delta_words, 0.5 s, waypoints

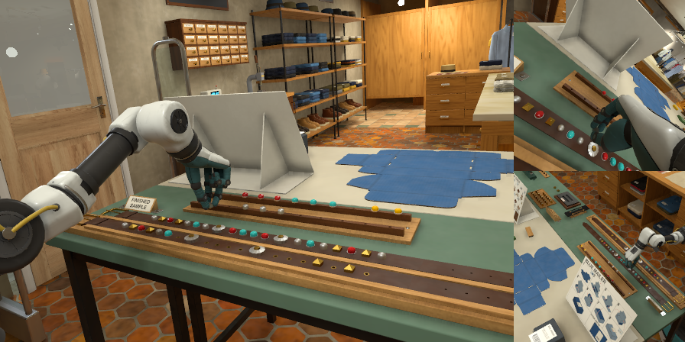R -132 280 801, 2 100 2, 50 -3 86, 3, tips 15 36 125, 24 54 126, 6 56 126, -10 41 60, -21 41 54. Base. Camera 343, -3 27 96, 100 10 0

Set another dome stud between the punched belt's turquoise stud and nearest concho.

R left 46 down 8 near 85 tipnear 1 ccw 2 tipleft 1 close 3t501508497i499497499m500496498r499501498l500500499 B500499500
